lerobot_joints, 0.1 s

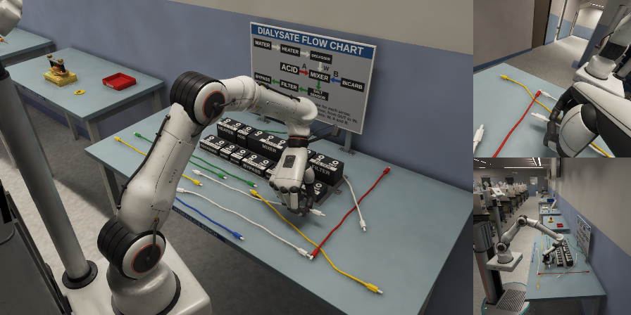R joints -10 34 89 -57 111 148, 563 -38 41, 13 -31 -94, -95 -32 -3, 0, tips 25 55 155, 27 75 157, 9 61 94, -14 58 84, -30 58 75. Torso joints 455. Base. Camera -53 -631 836, 44 69 -57, 82 -57 -5
{"j1.pos": -9.9, "j2.pos": 34.1, "j3.pos": 88.9, "j4.pos": -57.0, "j5.pos": 111.5, "j6.pos": 148.0, "grip.pos": 0, "thumb_x.pos": 25.4, "thumb_y.pos": 55.4, "thumb_z.pos": 154.6, "index_x.pos": 26.9, "index_y.pos": 75.1, "index_z.pos": 156.8, "middle_x.pos": 9.2, "middle_y.pos": 61.5, "middle_z.pos": 93.9, "ring_x.pos": -13.8, "ring_y.pos": 57.6, "ring_z.pos": 83.9, "little_x.pos": -30.4, "little_y.pos": 57.5, "little_z.pos": 75.3, "t1.pos": 455.0, "forward.pos": 0.0, "left.pos": 0.0, "turn_left.pos": 0.0}

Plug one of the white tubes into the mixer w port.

{"j1.pos": -10.0, "j2.pos": 34.1, "j3.pos": 89.0, "j4.pos": -57.0, "j5.pos": 111.5, "j6.pos": 148.0, "grip.pos": 0, "thumb_x.pos": 26.1, "thumb_y.pos": 63.7, "thumb_z.pos": 149.8, "index_x.pos": 28.4, "index_y.pos": 66.5, "index_z.pos": 152.0, "middle_x.pos": 9.2, "middle_y.pos": 62.0, "middle_z.pos": 90.5, "ring_x.pos": -13.9, "ring_y.pos": 58.5, "ring_z.pos": 81.2, "little_x.pos": -30.3, "little_y.pos": 58.4, "little_z.pos": 72.9, "t1.pos": 455.0, "forward.pos": 0.0, "left.pos": 0.0, "turn_left.pos": 0.0}
